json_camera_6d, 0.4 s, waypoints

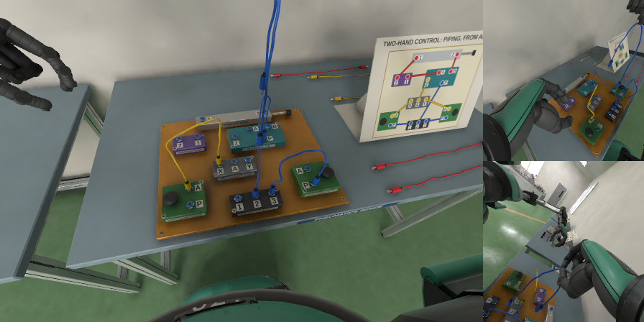R 40 -209 241, -41 59 69, -89 -11 -44, 0, tips 18 39 107, 19 52 108, 6 45 62, -10 43 56, -22 41 51. L -272 -101 297, 53 57 63, -25 82 -52, 31, tips 15 -24 124, 24 -70 126, 6 -70 126, -10 -40 66, -21 -39 60. Base. Head -11 49. Camera 1318, 2 -59 -81
{"right": {"position": [0.040, -0.209, 0.241], "rotation": [0.179, 0.799, -0.574, -0.892, -0.114, -0.437], "gripper": 0.000, "thumb": [0.018, 0.039, 0.107], "index": [0.019, 0.052, 0.108], "middle": [0.006, 0.045, 0.062], "ring": [-0.010, 0.043, 0.056], "little": [-0.022, 0.041, 0.051]}, "left": {"position": [-0.272, -0.101, 0.297], "rotation": [0.807, -0.119, -0.579, -0.253, 0.815, -0.521], "gripper": 0.031, "thumb": [0.015, -0.024, 0.124], "index": [0.024, -0.070, 0.126], "middle": [0.006, -0.070, 0.126], "ring": [-0.010, -0.040, 0.066], "little": [-0.021, -0.039, 0.060]}, "base": [0.000, 0.000, 0.000], "head": [-0.199, 0.852]}

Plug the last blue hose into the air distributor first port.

{"right": {"position": [0.040, -0.209, 0.241], "rotation": [0.179, 0.799, -0.574, -0.892, -0.114, -0.437], "gripper": 0.000, "thumb": [0.018, 0.046, 0.103], "index": [0.020, 0.046, 0.104], "middle": [0.006, 0.045, 0.063], "ring": [-0.010, 0.044, 0.055], "little": [-0.021, 0.041, 0.051]}, "left": {"position": [-0.114, -0.098, 0.284], "rotation": [0.809, -0.430, -0.402, -0.121, 0.547, -0.829], "gripper": 0.030, "thumb": [0.015, -0.024, 0.124], "index": [0.024, -0.069, 0.126], "middle": [0.006, -0.070, 0.125], "ring": [-0.010, -0.040, 0.066], "little": [-0.021, -0.039, 0.060]}, "base": [0.000, 0.000, 0.000], "head": [-0.198, 0.852]}
